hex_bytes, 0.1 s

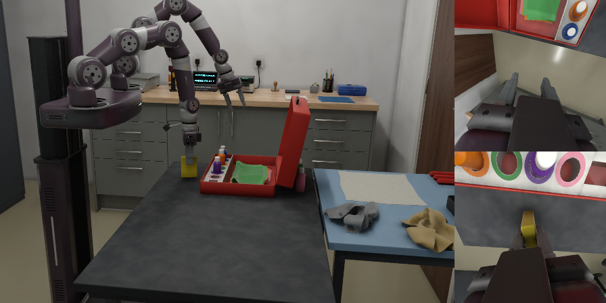R -142 511 1642, -1 100 -1, 16 0 -99, 28. L 48 332 1872, 34 94 5, -93 33 14, 49. Base. Camera 586, 0 28 96, 100 -1 0

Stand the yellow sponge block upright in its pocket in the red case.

80680E7A47FE7FE7D4BA980080080080080080079F800800800
